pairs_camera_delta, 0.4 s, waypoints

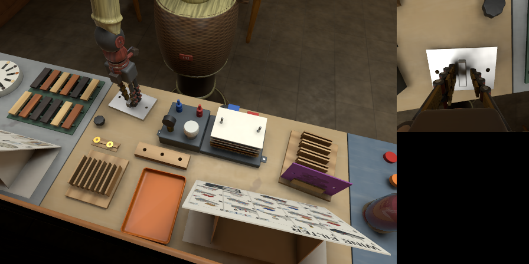R -260 -133 932, -2 51 86, -91 -36 20, 34. Base. Camera 785, 2 -50 -87

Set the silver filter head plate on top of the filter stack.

position x=+0 y=+0 z=+0 grip=-34 | base forward=+0 left=+0 turn_left=+0.0
